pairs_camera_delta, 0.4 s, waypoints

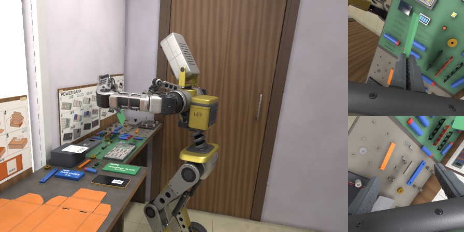R -221 -61 1638, -48 87 -4, -59 -36 -72, 89. L -343 -25 1412, 30 91 28, -95 31 2, 3. Base. Camera 515, 7 -97 -23

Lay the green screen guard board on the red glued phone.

R: position x=+13 y=-20 z=-26 rotation rx=-9.6 ry=+10.8 rz=+9.9 | L: position x=+55 y=-28 z=+78 rotation rx=+1.8 ry=-4.6 rz=-15.3 grip=-3 | base forward=+0 left=+0 turn_left=+0.0
